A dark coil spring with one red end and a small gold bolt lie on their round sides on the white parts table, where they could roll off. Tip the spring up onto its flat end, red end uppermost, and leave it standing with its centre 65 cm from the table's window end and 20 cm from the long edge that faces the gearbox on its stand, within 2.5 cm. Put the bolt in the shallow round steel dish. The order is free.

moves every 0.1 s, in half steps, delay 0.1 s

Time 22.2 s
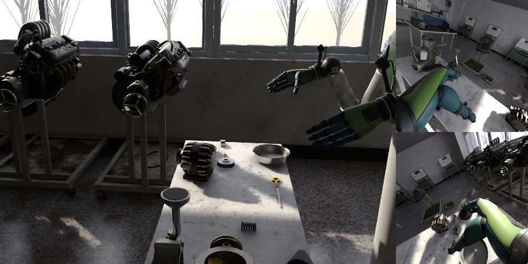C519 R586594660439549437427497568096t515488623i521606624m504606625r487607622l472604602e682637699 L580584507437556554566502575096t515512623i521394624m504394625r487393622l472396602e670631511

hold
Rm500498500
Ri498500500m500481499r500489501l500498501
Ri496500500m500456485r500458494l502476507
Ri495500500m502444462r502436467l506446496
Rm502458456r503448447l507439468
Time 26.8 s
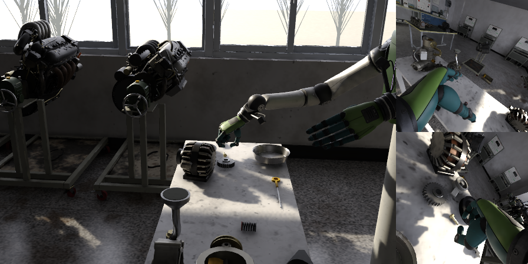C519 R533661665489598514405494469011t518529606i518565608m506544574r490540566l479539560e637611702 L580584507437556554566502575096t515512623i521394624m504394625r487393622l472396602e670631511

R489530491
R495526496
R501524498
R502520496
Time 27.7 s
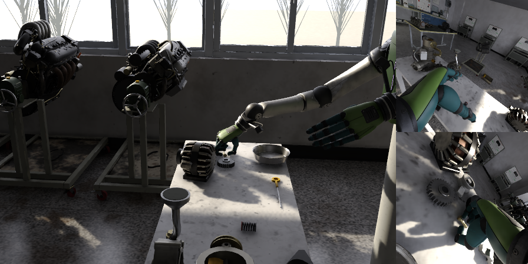C519 R531668663489598514405493469008t517530606i518563608m506543574r490540566l479539560e636612698 L580583507437556554566502575096t515512623i521394624m504394625r487393622l472396602e670631511

Ri501495500
Rt501502500i501495500
Ri501495500
Rt500502500i500495500
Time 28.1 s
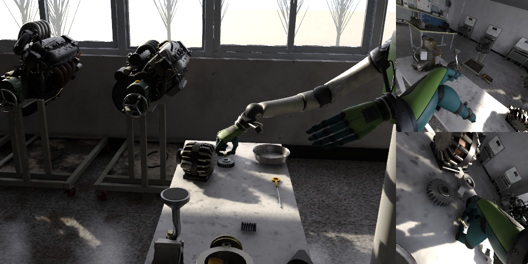C519 R531668663488598514405493469001t517534606i519557608m506543574r490540566l479539560e636612698 L580583507437556554566502575096t515512623i521394624m504394625r487393622l472396602e670631511

Rt500503500i500495500
Ri500496500
Rt501500500i500499500r500500499
Rt501502498i501498498m500500498r500500498l500501498
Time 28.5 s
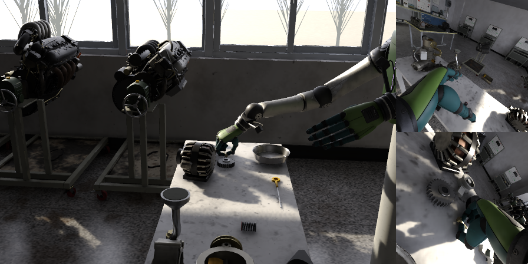C519 R531668663488598514405493469000t517535606i519555608m506543574r490540566l479539560e636612698 L580583507437556554566502575096t515512623i521394624m504394625r487393622l472396602e670631511

Rt501504497i501496497m500500497r500500497l501500497
Rm500500497r500500497l501500497
Rt501505498i501495498m500500497r500500497l501500497
Rm500500497r500500497
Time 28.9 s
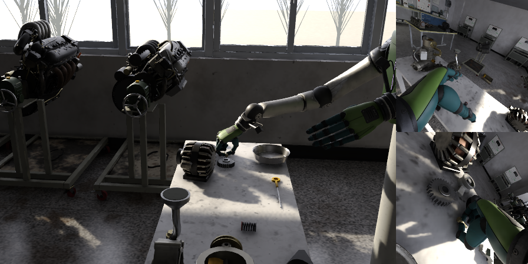C519 R531668663488598514405493469000t518536605i519554606m506544571r490540563l479539556e636613698 L580583507437556554566502575096t515512623i521394624m504394625r487393622l472396602e670631511

Rm500500497r500500497l500500498
Rm500500497r500500497l500500498
R500500500
R502486501t500505498i500495498m500500497r500501497l500501498
R505466498
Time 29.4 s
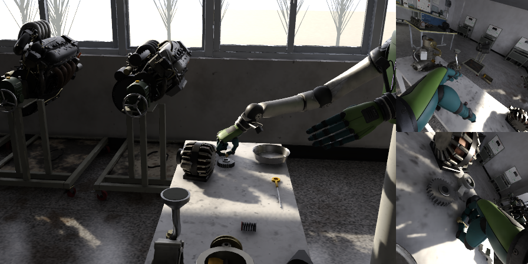C519 R531668663489598514405494469000t518536605i520554607m506544567r490540559l479539554e637612698 L580584507437556554566502575096t515512623i521394624m504394625r487393622l472396602e670631511

R518444495499498502500t501506498m500500497l500501498
R531430489498494504500
R551428487498490506500m500501498r500501499l500501499
R567432481498486506500e539498556
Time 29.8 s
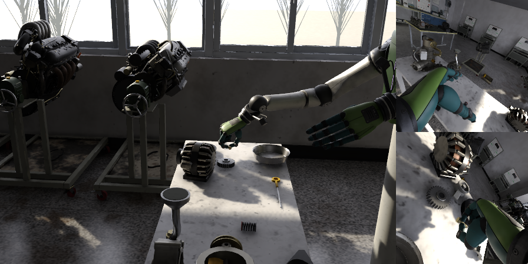C519 R536655662486598514406491467000t517536605i519554607m506544564r490541557l478541552e641612706 L580583507437556554566502575096t515512623i521394624m504394625r487393622l472396602e670631511

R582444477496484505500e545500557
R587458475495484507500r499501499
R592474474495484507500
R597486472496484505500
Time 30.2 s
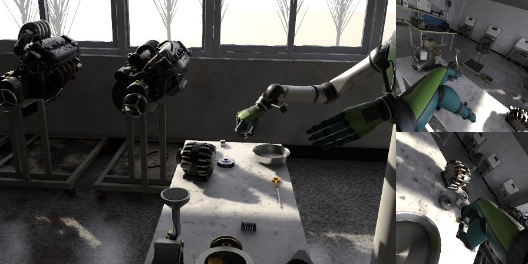C519 R554644657479597509411484456000t517536605i519554607m506545563r490542556l478541551e652613717 L580584507437556554566502575096t515512623i521394624m504394625r487393622l472396602e670631511

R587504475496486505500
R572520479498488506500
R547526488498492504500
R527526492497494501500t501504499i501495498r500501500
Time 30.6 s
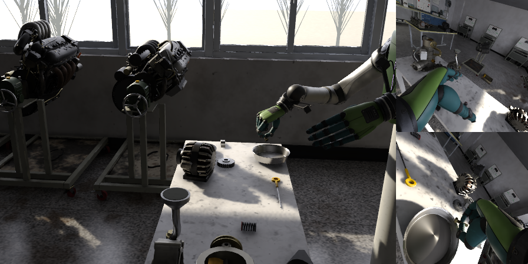C519 R572645652474596505417480448000t518538605i519552606m506545563r490542556l478541551e664617722 L580583507437556554566502575096t515512623i521394624m504394625r487393622l472396602e670631511

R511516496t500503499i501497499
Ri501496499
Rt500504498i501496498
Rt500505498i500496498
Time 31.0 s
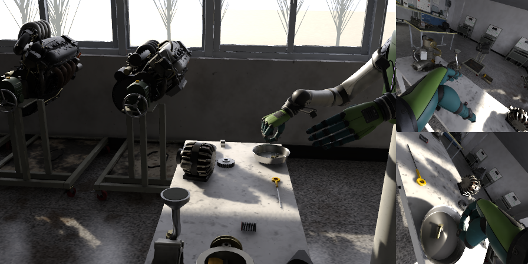C519 R574648651473596503418479447000t518539605i520550606m506545563r490543556l478541551e665617722 L580584507437556554566502575096t515512623i521394624m504394625r487393622l472396602e670631511

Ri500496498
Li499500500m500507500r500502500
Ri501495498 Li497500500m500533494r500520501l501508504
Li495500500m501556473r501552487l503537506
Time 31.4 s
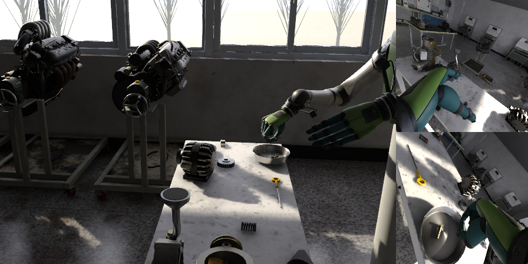C519 R574648651473596503418479447000t518539605i520550607m506545563r490543556l478541551e665617722 L580584507437556554566502575096t515512623i521394624m504398625r487395622l472396602e670631511

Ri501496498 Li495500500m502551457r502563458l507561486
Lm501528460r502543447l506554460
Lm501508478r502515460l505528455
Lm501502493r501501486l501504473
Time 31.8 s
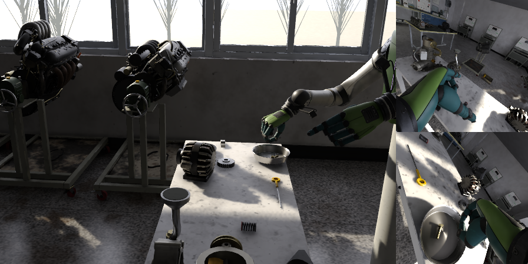C519 R574648651473596503418479447000t518539605i520550607m506545563r490543556l478541551e665617722 L580583507437556554566502575072t515512623i515395624m506455582r489460576l479461579e670631511

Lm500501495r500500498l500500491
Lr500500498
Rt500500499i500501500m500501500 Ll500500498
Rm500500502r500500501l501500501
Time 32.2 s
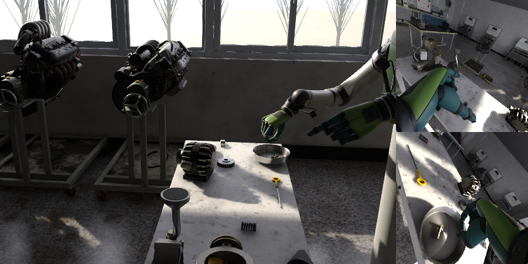C519 R574648651473596503418479447000t518539605i520550607m506545563r490543556l478541551e665617722 L580583507437556554566502575072t515512623i515395624m506457575r490460568l479462563e670631511

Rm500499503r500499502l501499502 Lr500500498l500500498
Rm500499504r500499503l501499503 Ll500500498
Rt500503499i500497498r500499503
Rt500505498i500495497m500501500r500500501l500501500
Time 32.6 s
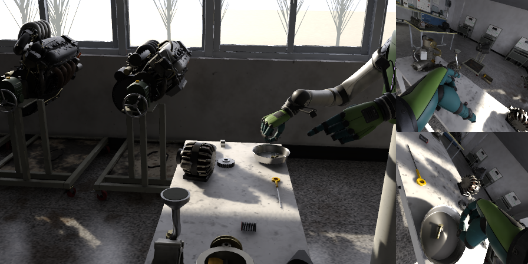C519 R574648651473596503418479447000t518539605i520551607m506544567r490542559l479540554e665617722 L580583507437556554566502575072t515512623i515395624m506457575r490460566l478461560e670631511

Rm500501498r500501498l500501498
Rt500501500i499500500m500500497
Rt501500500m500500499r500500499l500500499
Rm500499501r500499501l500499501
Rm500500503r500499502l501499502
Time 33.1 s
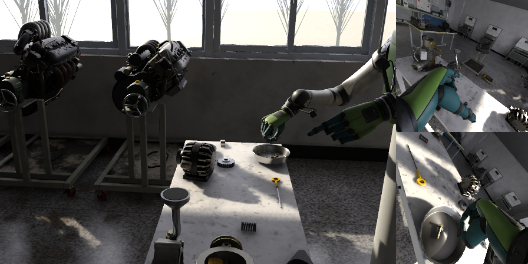C519 R574648651473596503418479447000t518539605i519551607m506544566r490542559l478540553e665617722 L580583507437556554566502575072t515512623i515395624m506457575r490460566l478461560e670631511

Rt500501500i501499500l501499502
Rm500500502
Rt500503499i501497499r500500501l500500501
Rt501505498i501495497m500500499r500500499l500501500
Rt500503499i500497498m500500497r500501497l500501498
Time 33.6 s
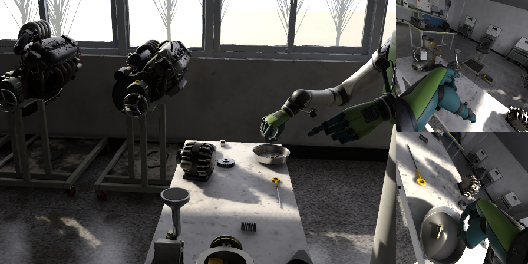C519 R574648651473596503418479447000t518539605i520550607m506544567r490541560l479540555e665617722 L580583507437556554566502575072t515512623i515395624m506457575r490460566l478461560e670631511

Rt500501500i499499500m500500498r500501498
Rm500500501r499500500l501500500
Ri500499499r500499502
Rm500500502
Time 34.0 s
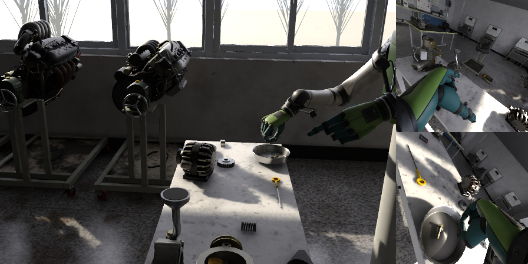C519 R574648651473596503418479447000t517539606i520551608m506544567r490541559l479541554e665617722 L580583507437556554566502575072t515512623i515395624m506457575r490460566l478461560e670631511

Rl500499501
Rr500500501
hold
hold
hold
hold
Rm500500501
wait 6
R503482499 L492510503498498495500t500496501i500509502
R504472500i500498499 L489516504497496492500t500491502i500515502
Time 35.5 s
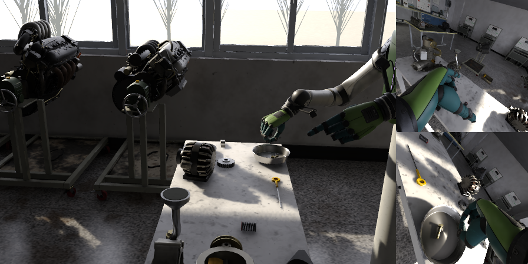C519 R574647651474596503418479447000t517539606i520551607m506544568r490541560l478540554e665617722 L580584507437557553566502575071t515512623i515395624m506457575r490460566l478461560e670631510

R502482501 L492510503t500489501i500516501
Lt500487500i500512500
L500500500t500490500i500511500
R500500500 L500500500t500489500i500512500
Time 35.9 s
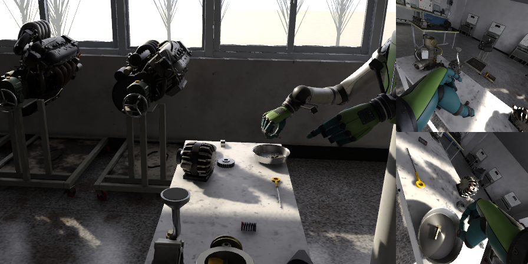C519 R574644651473596503418479447000t517539606i520551607m506544568r490541560l478540554e665616723 L578586507438559552565501576048t515498624i515413625m506457575r490460566l478461560e670630510

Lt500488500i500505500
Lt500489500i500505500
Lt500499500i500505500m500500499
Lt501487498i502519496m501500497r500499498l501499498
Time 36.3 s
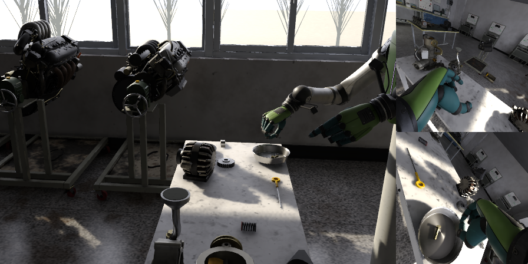C519 R574644651473596503418479447000t517539606i520551607m506544568r490541560l478540554e665616723 L578586507438559552565501576030t515485625i515423626m506457575r490460566l478461560e670630510

Lt500498500i500501500m501500500r500499500l501500500
R502498501t500499501i500500501l500500501 L497504501499498497500t500499500i500498500m500500501
R504494502499502502500t498489508i498512508m500500502r500500502l500500502 L489514504497496492500t499503501i498491502r500500501l500500501
R506490501497504503500t497477512i496528512m500499504r500499505 L482526507495494487500i499496500
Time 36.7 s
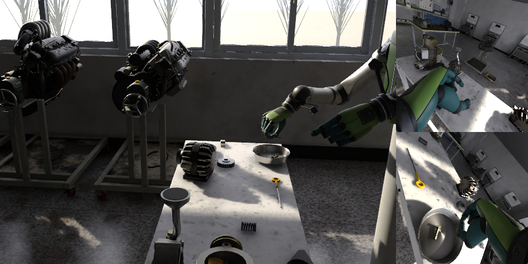C519 R575643651473596503418479447000t517538606i519552608m506544568r490541560l478540555e665616723 L578587507439560551564501577025t515482624i516427625m506457574r490459566l479461560e669630509

R510484502497506503500t496471511i496533510m500500505r500499505l500500502 L474538510493490482500
R514480504497508503500t499478506m500500504r500499503l500500502 L466546513491488476500
R515476505494508504500t500488502i499511501r500500502 L460552517488486473500
R518472504494510504500r500500501l500500502 L457556518487484470500
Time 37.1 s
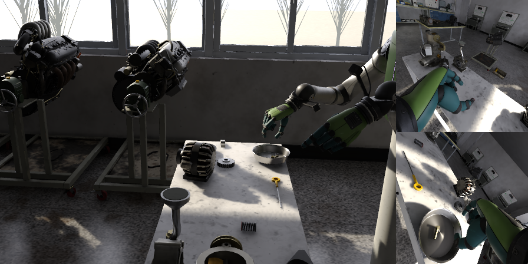C519 R577640652471596502416475452040t514509619i515585620m506544574r490540565l478540558e668617724 L572596510445572542558496581027t515483625i515424625m506457574r490460566l479461560e666626505

R520468504494512504500l501500501 L454558519487484470500
R522464505493512506500 L454556519489486471500
R524462506491514507500l501499501 L454556519489486471500
R524462506491514507500 L454556519487484470500
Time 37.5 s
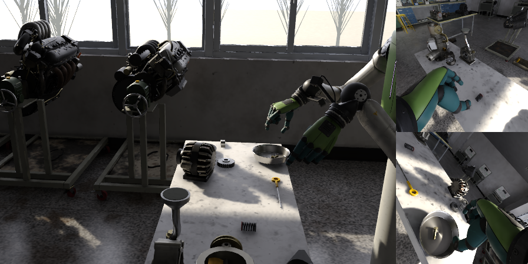C519 R582632653467594499413469461043t514507619i515587620m506544574r490540566l479540559e672618724 L562610514459587529547492588027t515483625i515424625m506457574r490460566l479461560e654620500

R524462504493514506500 L454558519488484468500
R524462506493514506500 L454558519487486470500
R524462506491512505500 L455558518489486471500
R524464506491512505500 L455560518489486471500
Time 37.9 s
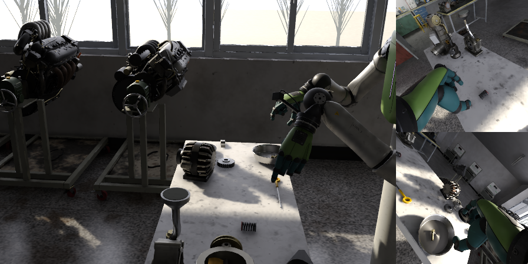C519 R587622654462592497411462474043t515507619i515587620m506544574r490540566l479539560e676620724 L552625517480597515533492594027t515483625i515424625m506457574r490460566l479461560e638617503

R522466505493512506500 L455562518489486471500
R520468504493512506500 L458564517487486470500
R518474504494510504500 L460564517487486470500e434474532
R514476502496508505500 L462564516489486471500e436460518
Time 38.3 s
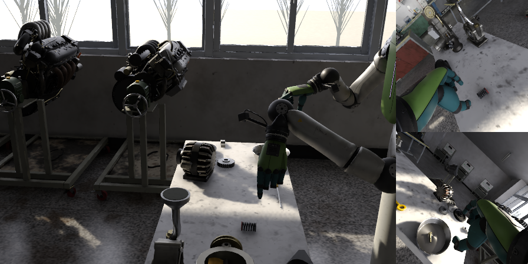C519 R591616655458591495411458484043t515507619i515587620m506544574r490540566l479539560e678621723 L545637520499600506522495597027t515483625i515424625m506457574r490460566l479461560e623614511

R511480500497506503500 L468556508489486476500e443468525
R510486502497506503500 L476546505491490481500e456484535
R507490503 L485534504495494487500
R504494500499502502500 L492522503497496492500
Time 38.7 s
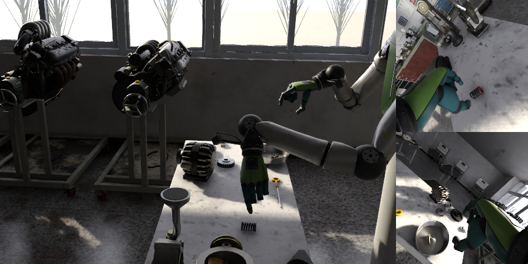C519 R594612655456589495411455489043t515507619i515587620m506544574r490540566l479539560e678622723 L539649521517599499512499599027t515483625i515424625m506457574r490460566l479461560e613609518

R500498500
R500500500 L498502499
hold
hold
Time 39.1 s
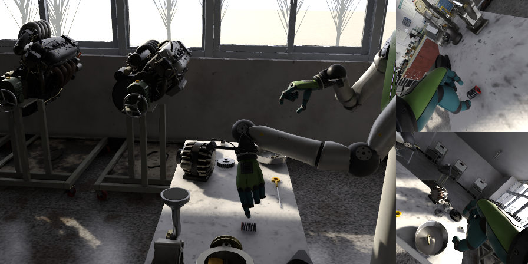C519 R594611655455589495411455490043t515507619i515587620m506544574r490540566l479539560e678622722 L539651521519598498511500599027t515483625i515424625m506457574r490460566l479461560e612609519

L496514498
L494528498
L494534499
L494530499
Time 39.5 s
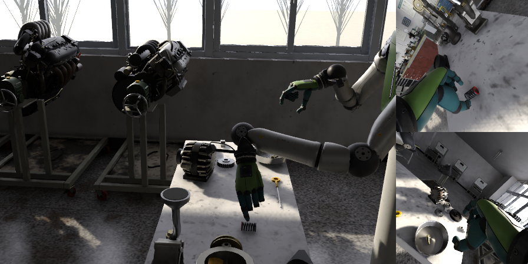C519 R594611655455589495411455490043t515507619i515587620m506544574r490540566l479539560e678622722 L538655521519598498511500599027t515483625i515424625m506457574r490460566l479461560e612610520

L496530500
L496528500
L497526501500498500500
L497520501
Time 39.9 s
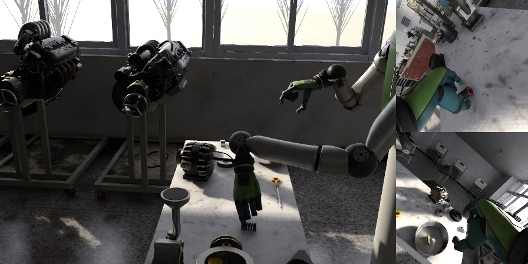C519 R594611655455589495411455490043t515507619i515587620m506544574r490540566l479539560e678622722 L537661521519598498511500599027t515483625i515424625m506457574r490460566l479461560e612612523

L500512500
L500504500
hold
Lt500495499i500502500
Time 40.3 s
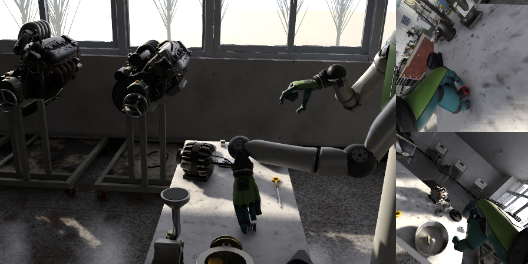C519 R594611655455589495411455490043t515507619i515587620m506544574r490540566l479539560e678622722 L537663521519598498510500599027t515483625i515424625m506457574r490460566l479461560e612612523

Lt500493499i500504500
Li500504500
Lt500496500i500504500
Lt500497500i500504500
Li500504500
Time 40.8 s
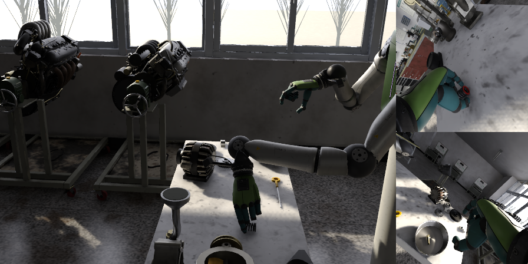C519 R594611655455589495411455490043t515507619i515587620m506544574r490540566l479539560e678622722 L537663521519598498511500599018t515476624i515428625m506457574r490460566l479461560e612612523

Lt500497500i500504500
Lt500497500i500504500
Lt500497500i500504500
Lt500497500i500504500
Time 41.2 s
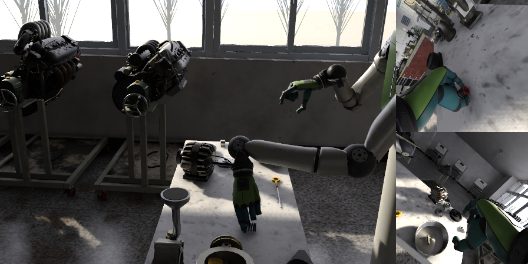C519 R594611655455589495411455490043t515507619i515587620m506544574r490540566l479539560e678622722 L537663521519598498511500599013t515473624i515432625m506457574r490460566l479461560e612612523

Lt500497500i499500500
Lt500497499i500504499m500500499l500500499
Lt500492498i501510498m500500497r500500497l500500497
Lt501488497i502515496
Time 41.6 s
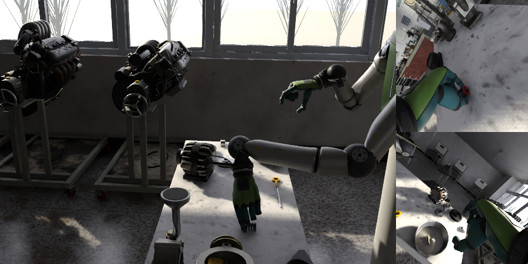C519 R594611655455589495411455490043t515507619i515587620m506544574r490540566l479539560e678622722 L537663521519598498511500599011t515471624i515433625m506457574r490460566l479461559e612612523

Lt501488497m500500497r500500497l501500497
Lt501486496i502514496m500500497r500500497l501499498
Lm500500497l501499498
Lm500500497r500500497l500500498
